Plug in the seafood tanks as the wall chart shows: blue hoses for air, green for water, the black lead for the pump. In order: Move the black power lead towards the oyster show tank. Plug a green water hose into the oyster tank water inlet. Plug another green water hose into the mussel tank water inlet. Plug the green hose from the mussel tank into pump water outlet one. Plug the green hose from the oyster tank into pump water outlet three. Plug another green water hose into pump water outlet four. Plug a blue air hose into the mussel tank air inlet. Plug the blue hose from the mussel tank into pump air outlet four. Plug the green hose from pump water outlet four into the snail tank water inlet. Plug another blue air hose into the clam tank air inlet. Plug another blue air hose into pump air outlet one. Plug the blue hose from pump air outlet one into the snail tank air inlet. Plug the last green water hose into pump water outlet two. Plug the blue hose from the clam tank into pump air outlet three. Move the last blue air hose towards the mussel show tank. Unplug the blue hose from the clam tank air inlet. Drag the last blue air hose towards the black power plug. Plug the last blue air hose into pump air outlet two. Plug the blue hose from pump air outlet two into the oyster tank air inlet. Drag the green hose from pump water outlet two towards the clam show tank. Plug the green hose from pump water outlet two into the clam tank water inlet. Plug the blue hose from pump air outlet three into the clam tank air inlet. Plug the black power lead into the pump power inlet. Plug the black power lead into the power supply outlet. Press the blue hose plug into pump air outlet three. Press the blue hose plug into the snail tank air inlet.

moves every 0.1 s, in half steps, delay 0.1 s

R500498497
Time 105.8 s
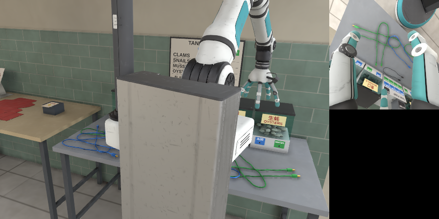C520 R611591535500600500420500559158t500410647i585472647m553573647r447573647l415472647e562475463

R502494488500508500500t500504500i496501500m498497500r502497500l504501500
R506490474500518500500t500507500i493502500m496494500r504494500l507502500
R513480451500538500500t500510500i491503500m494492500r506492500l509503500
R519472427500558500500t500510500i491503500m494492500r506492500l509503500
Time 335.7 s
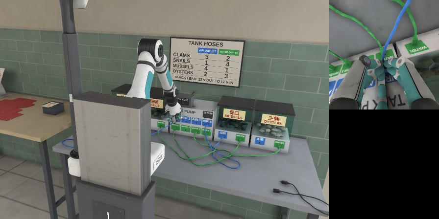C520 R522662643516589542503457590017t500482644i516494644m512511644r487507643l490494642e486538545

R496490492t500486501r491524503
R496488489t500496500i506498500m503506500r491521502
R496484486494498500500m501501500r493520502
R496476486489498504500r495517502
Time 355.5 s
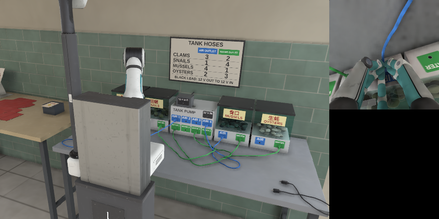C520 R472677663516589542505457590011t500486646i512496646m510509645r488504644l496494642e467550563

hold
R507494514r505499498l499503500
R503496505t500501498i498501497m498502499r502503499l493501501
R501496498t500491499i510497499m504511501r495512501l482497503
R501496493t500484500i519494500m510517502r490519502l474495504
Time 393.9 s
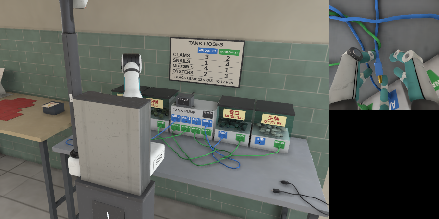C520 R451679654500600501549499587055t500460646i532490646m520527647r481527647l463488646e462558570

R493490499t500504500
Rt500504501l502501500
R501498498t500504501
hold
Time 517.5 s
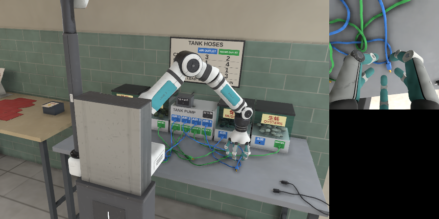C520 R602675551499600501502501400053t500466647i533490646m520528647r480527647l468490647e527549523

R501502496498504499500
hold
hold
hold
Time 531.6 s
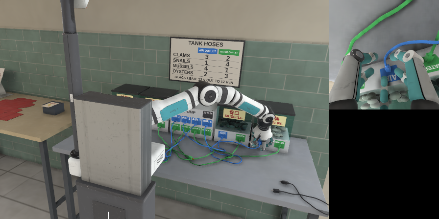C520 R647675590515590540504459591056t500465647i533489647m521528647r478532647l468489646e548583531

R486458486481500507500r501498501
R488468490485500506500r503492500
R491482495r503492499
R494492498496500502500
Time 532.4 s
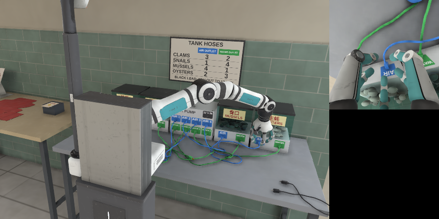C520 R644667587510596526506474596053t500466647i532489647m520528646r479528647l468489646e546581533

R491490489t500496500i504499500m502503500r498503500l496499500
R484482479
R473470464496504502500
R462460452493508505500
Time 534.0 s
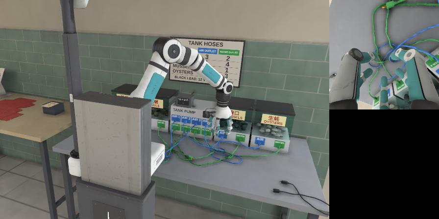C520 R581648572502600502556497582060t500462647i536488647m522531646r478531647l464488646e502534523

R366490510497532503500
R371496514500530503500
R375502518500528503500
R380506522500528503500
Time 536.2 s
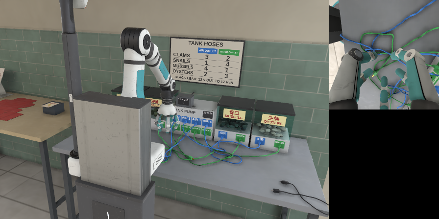C520 R507650583500600500590499543060t500462647i536488647m522531646r478531647l464488646e473526509

R487556534500480500500t500510500i490503500m494492500r506492500l509503500
R481574544500476500500t500506500i495502500m497496500r503496500l505501500
R481582544500474500500t500505500i495502500m497496500r503496500l505501500
R486580538502476501500t500502499i498501499m499499499r501498499l501500499
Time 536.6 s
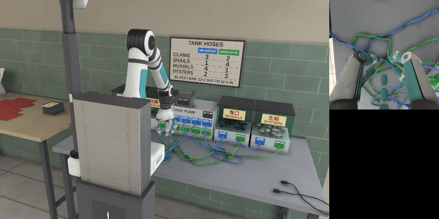C520 R505661590501600500584500554043t500471647i528491647m518524647r482524647l471491647e478528522

R494572523502482501500t500506498i492502497m495494497r505493497l507503497
R499564507502490501500t500501500i499500500m499499500r501499500l501501500
R503554500503496500500t500501500i498500500m499499500r501499500l501501500
R503546497t500506498i491503497m495493497r505493497l508503497
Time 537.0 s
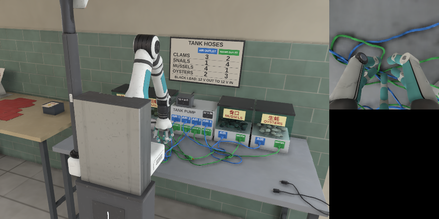C520 R503678596500600499576500565033t500476646i523492645m514521645r486520645l475492645e483534538

R503532497t500499501i501500501m500500501r500501501l501500501
R503518497
R501506498r497504502
Rt500498500i502499501l498499501
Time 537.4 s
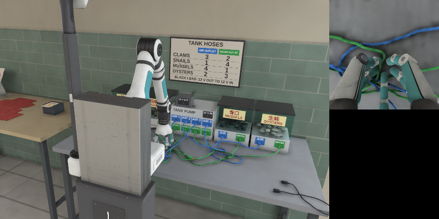C520 R503686596500600500576500565032t500476646i523493646m514520646r486519646l477493646e485537544

hold
Rt500505500i497501500m498497500r502497500l503501500
Rt500505500i495502500m497496500r503496500l505502500
Rt500505500i495502500m497496500r503496500
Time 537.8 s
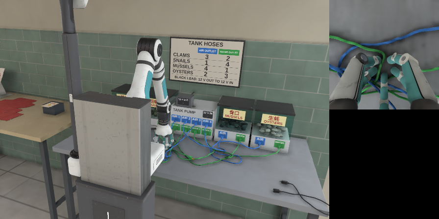C520 R503686596500600501576499565032t500476647i523492647m514520647r486520647l477492647e485537544

Rt500506500i495502500m497496500r503496500l505502500
Ri494502500m497496500r503496500l505501500
Rt500505500i494502500m497495500r503496500l505501500
Rt500506500i494502500m497495500r503496500l505502500
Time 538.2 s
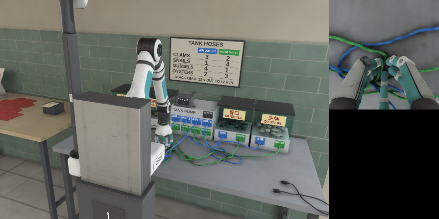C520 R503686596500600500576499565020t500482647i518495648m510515647r489515647l482494647e485537544

Rt500506500i492502499m497495500r503495500l506502500
Rt500507499i491502498m497495500r504494499l506502499
Rt500509499i494501498m496495500r504493499l508502499
Rt500509498m496495499r502496498l509502498
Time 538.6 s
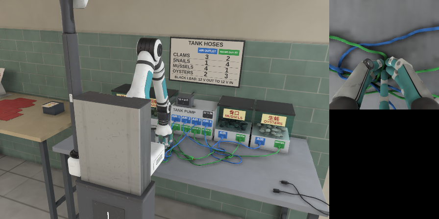C520 R503686596500600501576499565013t500486649i516496649m507510647r490514649l485496648e485537544

Rt500504497i495500497m495494501l509503498
Rm496494501l508502499
Rm496494500l504501497
hold
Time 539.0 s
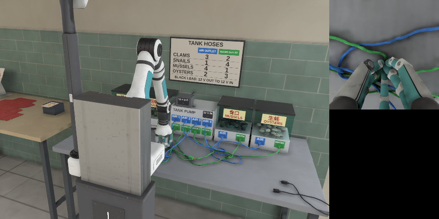C520 R503686596500600501576499565006t500489647i515496648m503504649r491514648l488496650e485537544

Rt500505498i492502496m496495496r504491496l512504494
Rt500511494i484505491m491488490r510486491l520506489
Rt500501500i497501499m500499500r502498499l505501498
Rt500504500i495502500m499498500r501499500
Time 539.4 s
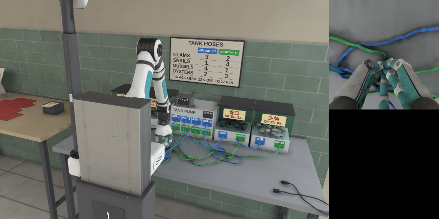C520 R503686596500600500576500565000t500491646i511496647m501503648r494510646l491497648e485537544

Rt500505500m501500501r500499500l503501498
Rt500507499i492503500r501499499
R498498499t500508499i490503500
R496494499t500509499i489503499
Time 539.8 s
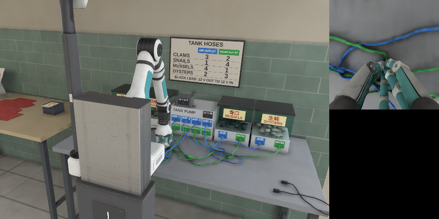C520 R503686596500600500576500565003t500492649i511497650m502505650r491512648l489498649e485537544

R487490500i489503496
R477484502t500511494i486504493m496491495r506491495l512502494
R465482502t500517490i475506487m489482489r511484489l522504489
R452486501t500522486i467509480m484474482r516477483l529506483
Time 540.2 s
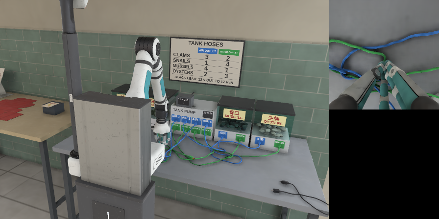C520 R499683597500600501576499565002t500494650i511499652m501506650r491512648l489499649e483536542

R443490502t500523486i466509479m484475481r516478483l529506482
R439494501t500522486l528506481
R435496500l528506481
R435496500t500508493i483503492m495488494r507490494l514502493
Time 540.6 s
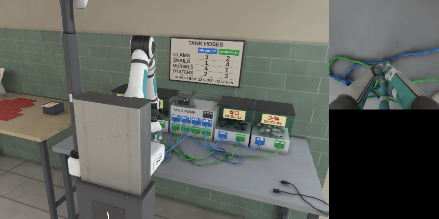C520 R486682597501600500576499565000t500495649i509499651m501505649r492511648l491500649e477535541

R435496500t500507494i485503493m496490495r506491495l513502494
R435496500t500505495i489502494m497492496r504493496l509501495
R436496501t500506496i490502495m498494497r503494496l508502496
R436496501i489503495m497493497r504493496l509502495
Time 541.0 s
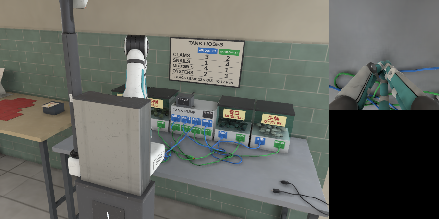C520 R472681598501600500576499565002t500492649i510498651m501505649r491511648l490498650e471534541

R435496500t500507496m497493497r504493496
R435496500i490503495m496493496l509503495
R436496501m496493496r504493496
R436496501r503494496
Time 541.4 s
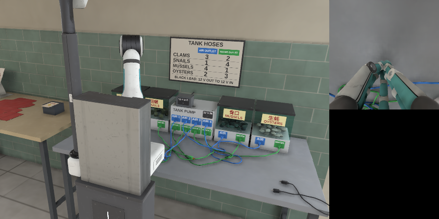C520 R457681599501600500576499565002t500491648i509498651m500504649r491511648l490498650e465534541

R435498500i491503496m496494496
R434498497t500506496i492503495
R433500493i492503494l509503495
R430502491i492503495
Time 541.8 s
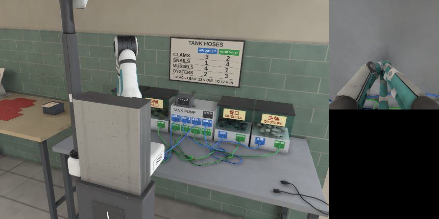C520 R442681599501600501576499565002t500491648i509498651m500504649r490511647l489498650e460535541

R429504488
R432504488r503494497l508503496
R442510488i491503495
R456516490t500506496
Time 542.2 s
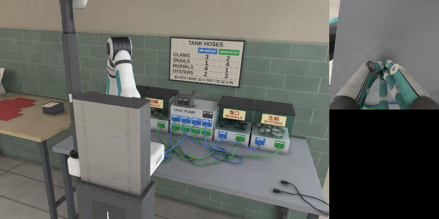C520 R427682597501600501576499565002t500491648i511497651m500503648r490510647l489497650e453537542

R472518493
R488514495
R498508499m497496498
R501504498i492504496r503495497
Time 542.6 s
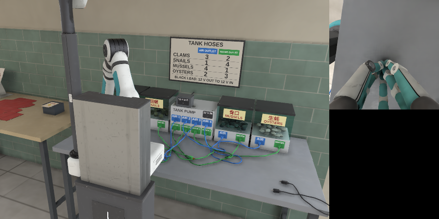C520 R422686596501600501576499565002t500490648i511497651m500503648r489510647l489497650e448539544

Rl507503496
Rt500506497
hold
R507494498t500503497i495503496m498498498r502496497l505502496
R514482499t500494499i504499499m504506501r497502499l496499498
R530468499t500484499i515496497m512516500r492509499l486496498
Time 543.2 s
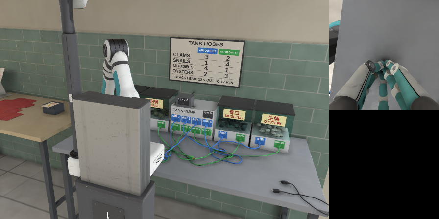C520 R422685596500600501576499565002t500490647i511498651m500503648r489510647l489497649e449539544

R552454500t500482499i519494496m515521500r492511500l483495498
R579456499i515495497m512516498l487496499
R604470501t500495500i508497499r498505501
R621484502i501499500m503503499r501502500l498499500
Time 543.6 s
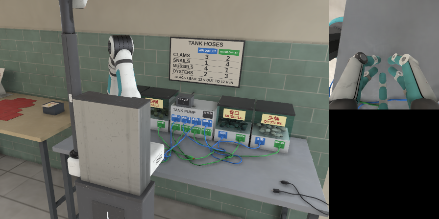C520 R430678596500600501576500565031t500474646i524494647m510517648r482518646l477493647e456534538

R631492503t500501500m502501500
R636496502t500501500i498500500r502500500l501500500
R636496502t500501500m501500500
R634496502
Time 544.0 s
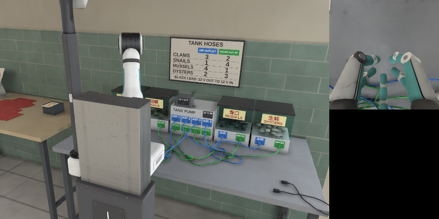C520 R461675597499600501576500565038t500472646i527492646m514521647r483521646l473492647e467532535

R629500501t500501500i499500500r501500500l501500500
R621504499l501500500
R605510496i499500500
R582512496i498500500m501500500r501500500l501500500
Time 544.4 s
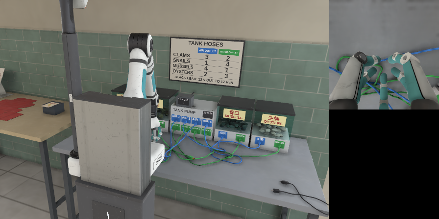C520 R488675597499600501576500565037t500473646i526492646m515521647r484521647l474492647e477532535

R555510497
R531504497
hold
R503500497
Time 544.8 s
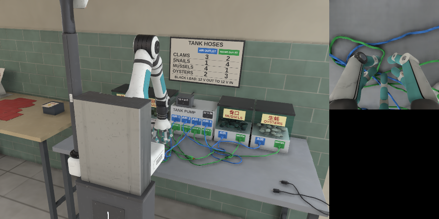C520 R501678597500600500576500565037t500473646i525492646m515521647r484521647l475492647e482534538

hold
hold
R503510497
R505524497
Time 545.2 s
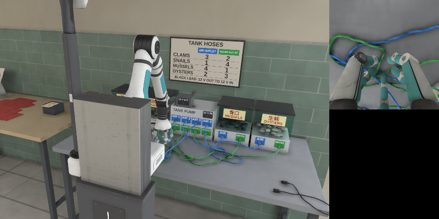C520 R502678596500600500576500565037t500473646i524492646m515521647r485521647l475492647e482534538

R505534497
R504538495500500500500
R504530495
R503518497
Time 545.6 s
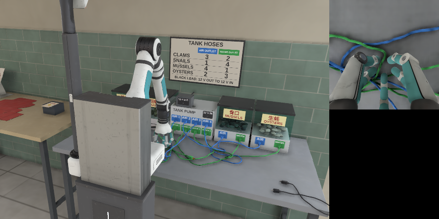C520 R502685596500600500576500565037t500473646i524492646m515521647r485521647l475492647e484537543

hold
Rt500501500i499500500m499499500r501499500l501501500
Rt500504500i496501500m497496500r503496500l504501500
hold
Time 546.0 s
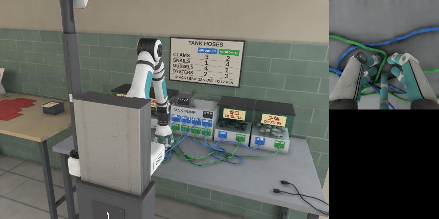C520 R503687596500600500576500565036t500474646i524492646m515521646r485521646l475492646e485538545

Rt500504500i496501500m497496500r503496500l504501500
Rt500504500i496501500m497496500r503496500l504501500
R500502497t500504500i496501500m497496500r503496500l504502500
Rt500504500i496501500m497496500r503496500l504502500
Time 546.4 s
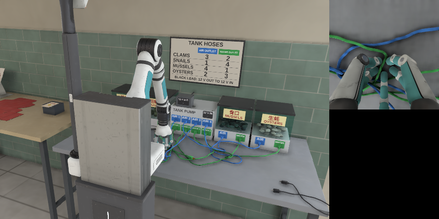C520 R503687596500600500576499565025t500479646i520493646m512517646r488516646l479493646e485538545

Rt500504500i496502500m497496500r503496500l504502500
Rt500504500i495502500m497496500r503496500l505501500
Rt500505500m497496500r503495500l505501500
Rt500506500i494502500m497496500r504495500l506502500
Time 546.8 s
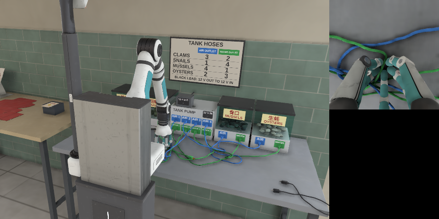C520 R503687596500600500576500565017t500482647i517495647m509512647r491513647l482495647e485538545

Rt500506499i493501499m497496500r504494499l507502499
Rt500502499i492502499m497495500r505493499l508503499
Ri496500498m496494502r502496498l504501498
Rm495494501
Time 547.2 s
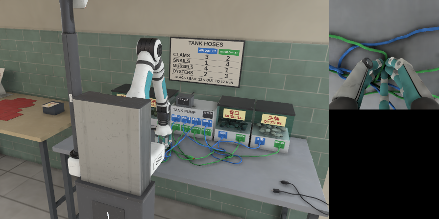C520 R503686596501600500576499565011t500484648i516496649m506508647r492512649l484495649e485537544

Rm495493498
Rt500504498i494501497m497496498r503495497l505503497
Rt500512494i484504491m492489491r509486491l517507491
Rt500519489i474507483m485480482r516478482l527510482
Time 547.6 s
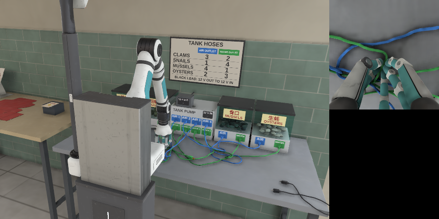C520 R503686597501600501576499565007t500483648i515496648m503504649r493511648l484494649e485537544

Rt500524484i468509476m481474474r519473475l533512475
Ri472508479
Rt500523485
Rr518474476
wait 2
R491504495
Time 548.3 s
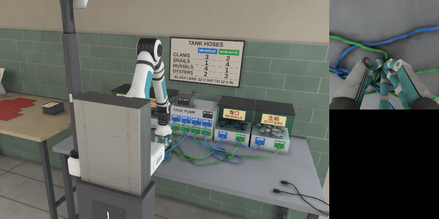C520 R503686596500600501576499565004t500485647i510498646m502503648r494509647l486495648e485537544

R483500499
R473494501
R469488503
R469486503
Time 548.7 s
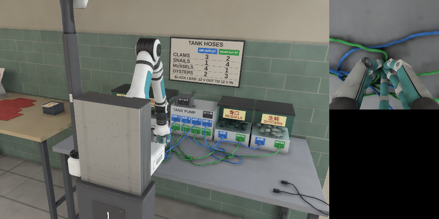C520 R500686597500600500576499565004t500485647i510498646m502503648r494509647l486495648e483537544

R475490502
R487494500
R497496497
R500498497
